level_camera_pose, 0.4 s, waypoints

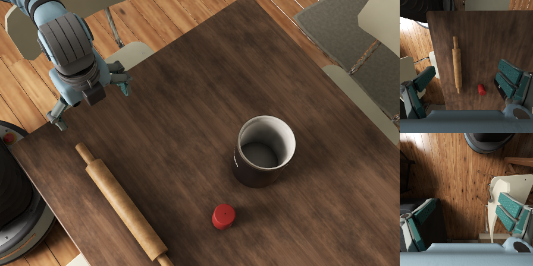R -586 936 -82, 0 100 0, 79 0 62, 120. L -166 819 364, 0 100 0, 79 0 62, 120. Camera 1836, 4 93 36, 100 -4 0
R354734229500600500579500562120 L459705341500600500579500562120

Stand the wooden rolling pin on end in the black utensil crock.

L460705337
